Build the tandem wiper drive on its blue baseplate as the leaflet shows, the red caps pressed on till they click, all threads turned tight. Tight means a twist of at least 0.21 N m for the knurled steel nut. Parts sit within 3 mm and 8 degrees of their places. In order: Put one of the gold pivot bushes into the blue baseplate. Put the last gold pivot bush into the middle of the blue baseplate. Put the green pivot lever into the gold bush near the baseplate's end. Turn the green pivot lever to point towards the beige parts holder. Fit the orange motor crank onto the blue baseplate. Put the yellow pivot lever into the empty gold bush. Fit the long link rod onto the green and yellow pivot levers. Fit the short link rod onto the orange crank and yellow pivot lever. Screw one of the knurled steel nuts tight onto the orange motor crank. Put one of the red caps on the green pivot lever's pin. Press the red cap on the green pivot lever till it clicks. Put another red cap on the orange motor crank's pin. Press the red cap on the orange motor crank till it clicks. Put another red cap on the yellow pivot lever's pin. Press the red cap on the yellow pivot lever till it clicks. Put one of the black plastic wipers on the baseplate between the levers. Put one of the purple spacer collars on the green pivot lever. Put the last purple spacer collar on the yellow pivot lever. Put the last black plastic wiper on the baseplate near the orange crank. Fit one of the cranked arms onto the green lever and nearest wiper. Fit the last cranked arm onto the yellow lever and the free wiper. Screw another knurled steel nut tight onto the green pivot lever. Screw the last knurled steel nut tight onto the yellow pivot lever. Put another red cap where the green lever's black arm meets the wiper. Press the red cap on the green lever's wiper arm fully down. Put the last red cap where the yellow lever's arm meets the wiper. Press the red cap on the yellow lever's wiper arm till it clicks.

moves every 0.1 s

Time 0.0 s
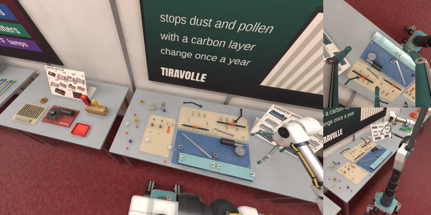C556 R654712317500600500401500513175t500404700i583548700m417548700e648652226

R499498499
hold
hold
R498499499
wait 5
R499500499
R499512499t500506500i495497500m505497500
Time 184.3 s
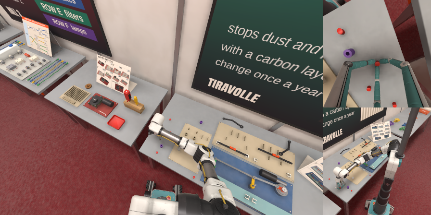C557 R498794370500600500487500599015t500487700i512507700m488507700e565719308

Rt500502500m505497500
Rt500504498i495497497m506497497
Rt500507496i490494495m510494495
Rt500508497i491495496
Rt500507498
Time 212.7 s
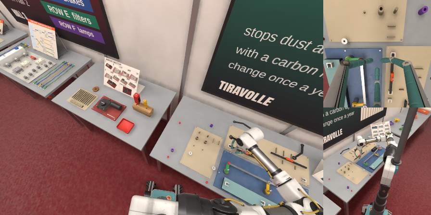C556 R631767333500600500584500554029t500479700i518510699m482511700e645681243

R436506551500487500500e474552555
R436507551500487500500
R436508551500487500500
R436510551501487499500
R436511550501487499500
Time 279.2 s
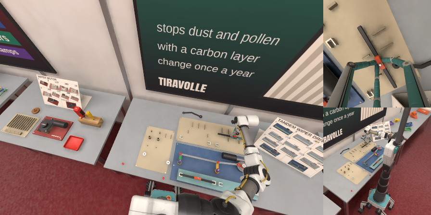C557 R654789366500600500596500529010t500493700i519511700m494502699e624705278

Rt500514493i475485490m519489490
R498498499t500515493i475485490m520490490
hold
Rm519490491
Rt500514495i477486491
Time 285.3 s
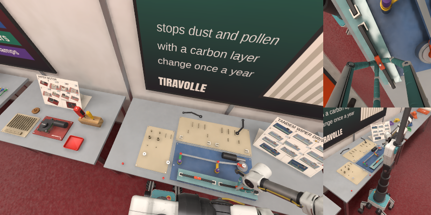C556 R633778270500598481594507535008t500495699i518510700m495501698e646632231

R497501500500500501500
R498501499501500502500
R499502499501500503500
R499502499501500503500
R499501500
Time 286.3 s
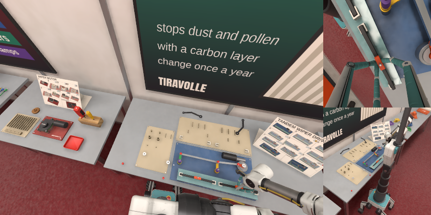C556 R633780271497599484593509535008t500495698i517511700m495501698e646632231

R499504494512500497500
R498504492515500497500
R497503492513500497500
R497504494510500498500t500517493i479485492
R497503496
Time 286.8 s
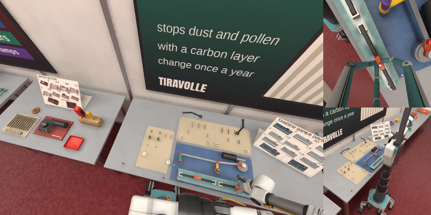C556 R634781270501600501593499536008t500495698i517511700m496501698e645627227

Rt500515494
hold
hold
R499499500500500500500
hold
hold
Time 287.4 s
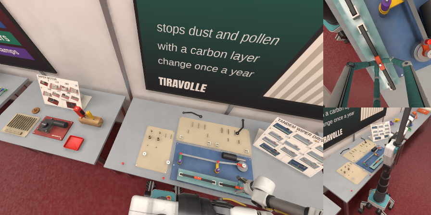C556 R634781270501600502593498536008t500495698i517511700m496501698e644627226

hold
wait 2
R499499499
R499494499
R499488499
R499484499
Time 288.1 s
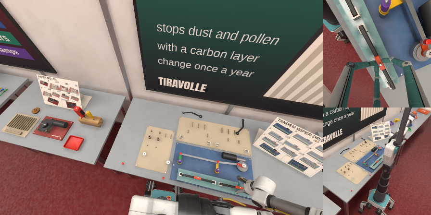C556 R633779270501600502593498536008t500495698i518511700m496501698e643626226

R498484499
R498488499
hold
R499497500
hold
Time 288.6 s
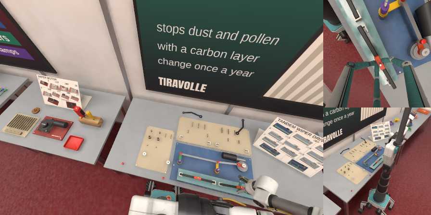C556 R633775270501600502593498536008t500495698i518511700m496501698e642621226

hold
hold
R499500500497501501500
R500501501493502503500
R500503503489503505500
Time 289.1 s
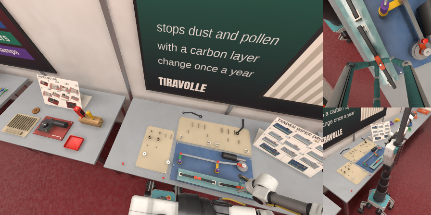C556 R634776270499600498594502534008t500495698i518511700m496502698e642621229

R500504504487504506500
R498504503489503505500
R497504501
R497504499497501501500
R499503498
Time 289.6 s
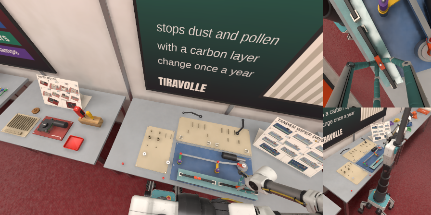C556 R633778270493599486595511530008t500495698i518511700m496502698e644625236

R501502498
R501501499500500499500
R499501499500500498500
R498502499500500497500
R497502499499500497500
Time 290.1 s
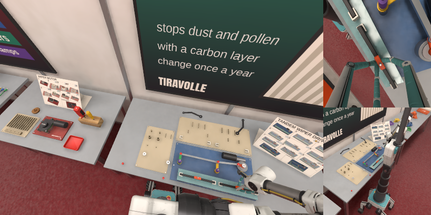C556 R634779270495599486595509530008t500495698i518510700m496501698e645626235

R498501500
R498500501500500498500
hold
hold
R499500499504500499500
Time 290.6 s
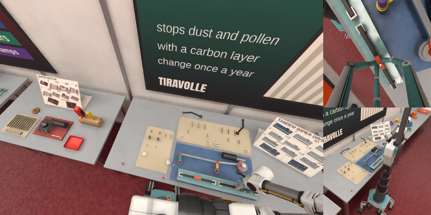C556 R634780270497599486595507530008t500495698i518510700m496501698e645628235

R499501497508500498500
R498502495512500497500
R497503493514500497500
R497504494513500497500
R497503495510500498500
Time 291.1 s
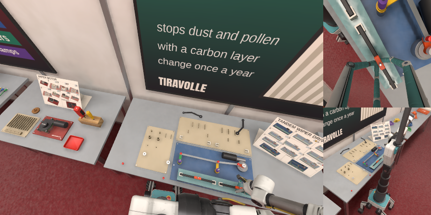C556 R634781270501600502595498531008t500495698i518510700m496501698e645626229

R497502496506500499500
hold
hold
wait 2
Rt500508497i488492496m511494496
Rt500501500i499499500m501499500
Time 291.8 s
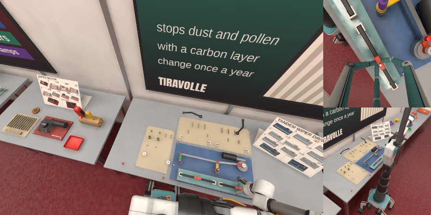C556 R633782269502600506595497530008t500495698i518511700m496501698e644627226

Rt500499500i501500500m499500500
Rt500498500i501500500m499501500
Rt500498500i501500500m499501500
Rt500498500i501501500m498501500
Rt500489500i506503499m490506500
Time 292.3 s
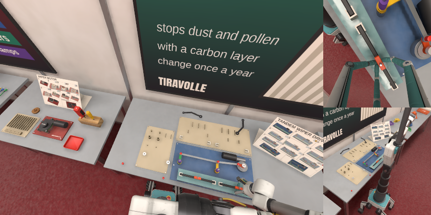C556 R633782269502600505595497530014t500492699i521512701m493503699e644627226

Rt500483500i510505499m485509500
Ri508504499m487509500
Rt500492501i502502500
Ri498499500
Ri496498500m499501501
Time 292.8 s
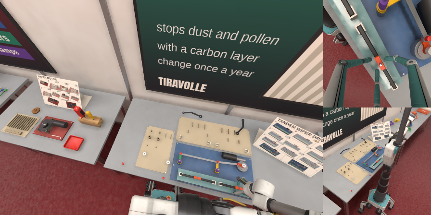C556 R633782269502600505595497530044t500474700i528516700m478513699e644627226

Ri496498500
Ri496498500m499500500
Ri497498500
hold
hold
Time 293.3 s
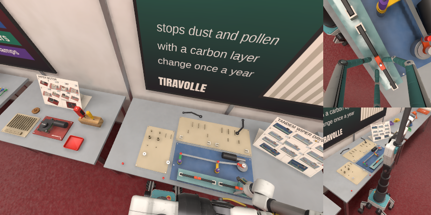C556 R633782269502600505595497530040t500474700i523513700m477513699e644627226

R499492500t500502500i498499500m501499500
R498483500t500507498i492496498m507496498
R498473500t500502500i498499500m502499500
R498467499t500504499i495497499m504498499
R499470499t500498501i503501501m498501501
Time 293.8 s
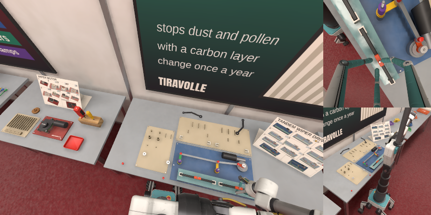C556 R633773270502600506595497530030t500478699i518510699m481511698e641620226

R499477499
R499486499
R499493500e497492506
Re499497505
hold
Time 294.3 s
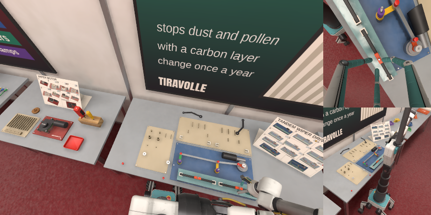C556 R633769270502600505595497530034t500477700i520512700m480511699e639613227

hold
hold
B499498503
B496491510
B492481520
B489470531
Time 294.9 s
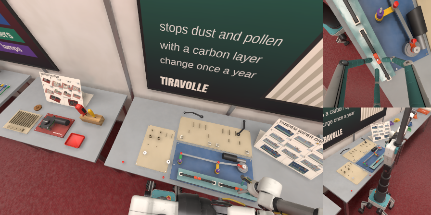C557 R636768269502600505595496531034t500477700i520512700m480511699e642613227

B486460541
B483452549
B480447556
B479443561
B479441564
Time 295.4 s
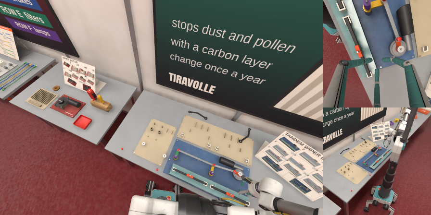C556 R636769269502600505595497530034t500477700i520512700m480511699e641613228

B479440564
B479441563
B480444559
B482449554
B484456547
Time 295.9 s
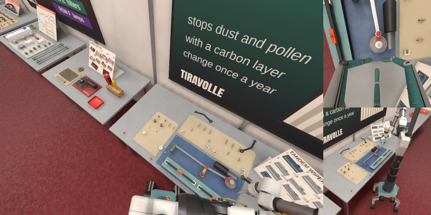C556 R633769270501600505595497530034t500477700i520512700m480511699e638613228

B486464538
B489474528
B494484518
hold
hold
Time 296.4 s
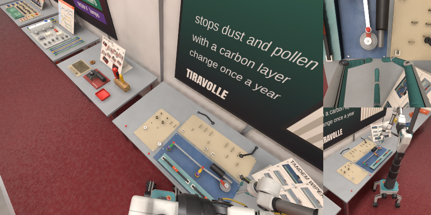C556 R630769270501600505595497530034t500477700i520512700m480511699e635612228

hold
hold
hold
hold
hold
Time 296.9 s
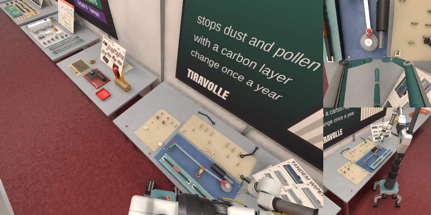C556 R633768270502600505595497530034t500477700i520512700m480511699e639613227

hold
hold
hold
hold
Re501503496
Re502505492
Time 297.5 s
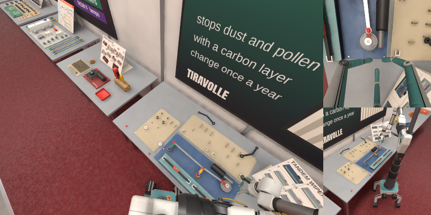C556 R633769269502600505595497531034t500477700i520512700m480511699e638613227

Re502507488
R500494502500501500500
R503487506500504500500
R511485515500512500500
R521493529499523500500e504503513
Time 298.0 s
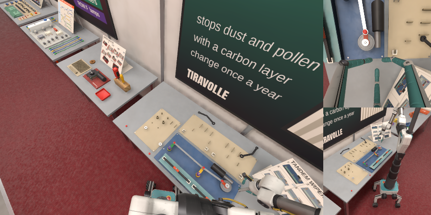C556 R636765273502600505597497523034t500477700i520512700m480511699e638611225

R532503542499535500500e512521517
R539511554499543501500e519539516
R543515559499548501500e523555512
R544516562499550501500
R544518562499550501500
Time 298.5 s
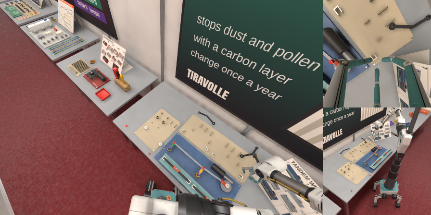C556 R653771295503600502592498460034t500477700i521511700m480511699e645628230

R545521562499549501500
R545523560500548501500
R545525558500548500500
R541525553500545500500
R535524547500540500500
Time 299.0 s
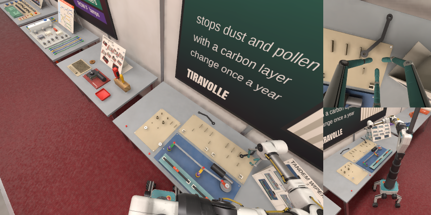C556 R672781320499600500545500411034t500477700i521512700m480511699e647674235

R527519539500532499500
R519513529500523499500
R512506518500515498500
hold
R502499503
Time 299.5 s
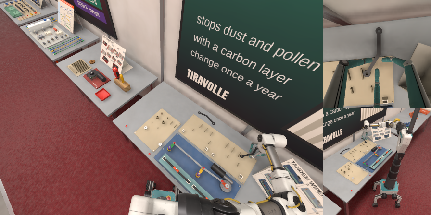C557 R679787330499600499518500402034t500477700i521512700m480511699e641693248

hold
hold
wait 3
R499498498
R499497498
hold
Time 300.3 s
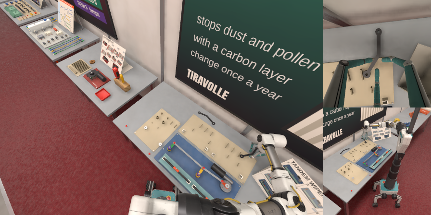C557 R679787330500600500518500402034t500477700i521512700m480511699e641693248

hold
hold
R499499499
R499501499
R499503499
R498505499
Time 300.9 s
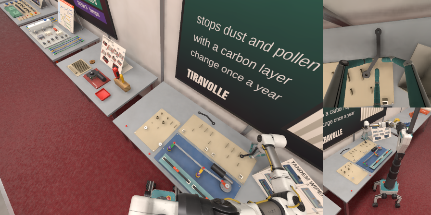C556 R679787330500600500518500402034t500477700i521512700m480511699e641693248

R498505499
R498505499
R498505500
R498506500
R498506500
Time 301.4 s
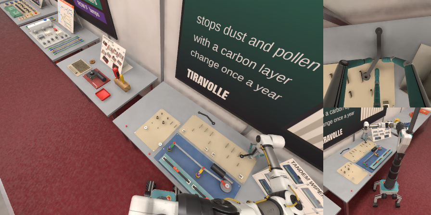C557 R679790330500600500518500402034t500477700i521512700m480511699e640695249

R499506499
R499505499
R499505498
R499504499
hold
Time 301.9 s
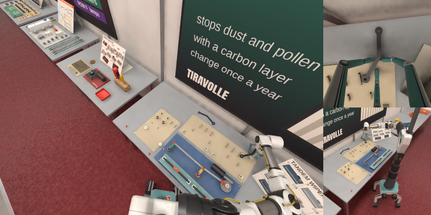C556 R680793330500600500518500402034t500477700i520511699m479511699e639697250

R498498499
hold
Rm500501501
Ri501501500
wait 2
Rt500502500i499499500m502499500
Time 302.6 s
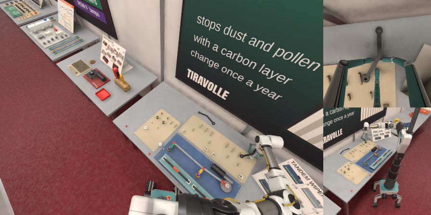C556 R679793330500600500518500402035t500477700i521512699m480512700e639697250

Rt500505500i496498500m505497500
Rt500505500
Rt500505500i496498500m505497500
Rt500505500i496498500m505497500
Rt500505500i496498500
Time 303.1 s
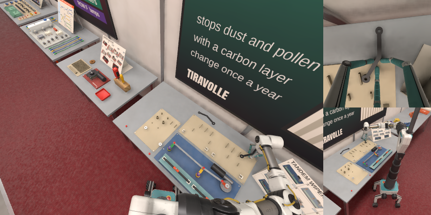C556 R679793330500600500518500402022t500483700i516510699m486508700e639697250

R499499498t500506500i496498500m505497500
R499500498t500501499i496497500m501499499
R499501498t500501499i496497500
Ri496497500m499500500
R498501499t500501500i496497500
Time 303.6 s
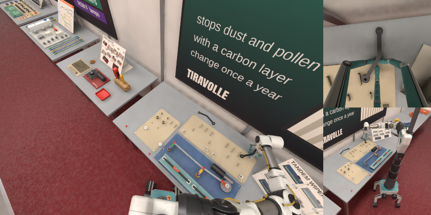C556 R680793330500600500518500402016t500483700i511507699m488507699e639697250

hold
R497501499501500500500i495497500
hold
Ri495497500
Rt500508497i493495497m508495497
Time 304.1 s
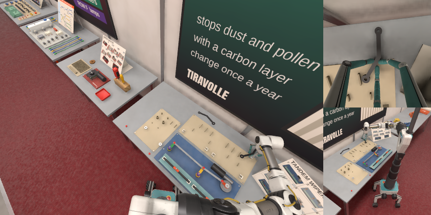C556 R680793330501600500518500402015t500483700i508505700m488507700e639697249

Rt500516494i483490492m518489492
Rt500524490i475484486m526485487
Ri479483488m519485490
R498499498t500522492i478484488m521486489
Rt500516495i482486491m517487492
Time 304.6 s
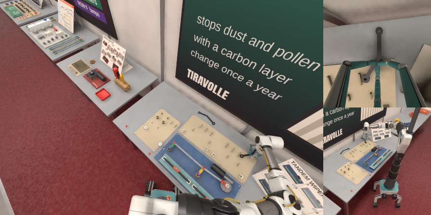C556 R680793330500600501518501402003t500490696i503505698m495505697e639697249

Rt500515496i481486490m518488491
Rt500516495i480486489m519487490
Rt500517494i479485488m520486489
hold
R498497499
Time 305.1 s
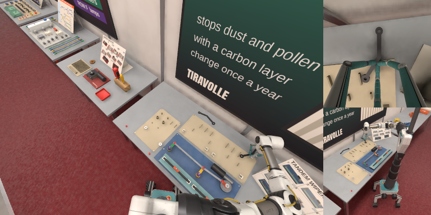C556 R680793330500600501518501402003t500489697i503505698m495505697e639697249

R498488499
R495479499500497500500
R488473499500491500500
R476474498500481500500
R460479497500468500500
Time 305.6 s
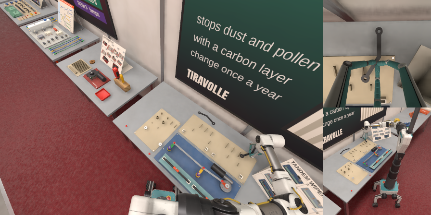C556 R676786330500600501527501404002t500489697i503504697m495504697e641692246

R447482497501457500500
R438484497501450501500
R435485497501447502500
R434486498500446502500
R434486498500445502500
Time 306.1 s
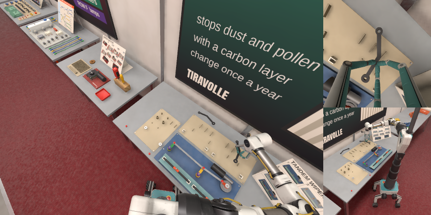C556 R649779329499600501587501451003t500489697i503504697m495504697e644685239

R433486497500445502500
R433486497500446502500
R433487497500446502500
R434487498500446502500
R434488498500446502500
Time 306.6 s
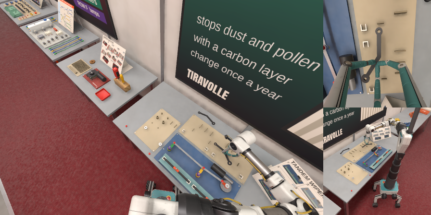C556 R622774329497600500596503528003t500489698i503504697m495504697e644685240

R433489498499446502500
R433491498499445502500
R433491499499445501500e489522525
R434493499499445501500
R434493499499446501500
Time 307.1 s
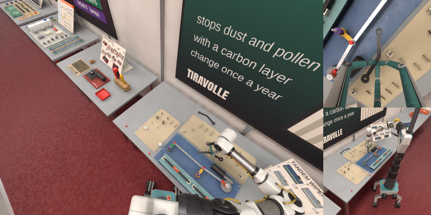C556 R594771328497600496546505588003t500489698i503504697m495504697e640695249

R433494498499446501500
R433495498499446501500
R433496498498446501500
R433497498498446501500
R433497498499445500500e474512546
